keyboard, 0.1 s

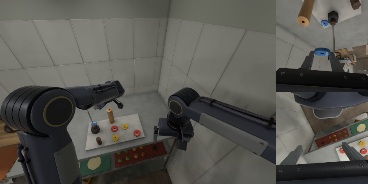R 132 438 227, 0 100 0, -100 0 8, 110. L -246 475 476, -63 73 27, -39 0 -92, 42. Base. Camera 1559, 0 62 79, 100 0 0

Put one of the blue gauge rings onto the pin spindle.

L> a17 r3 s7 q1 x10
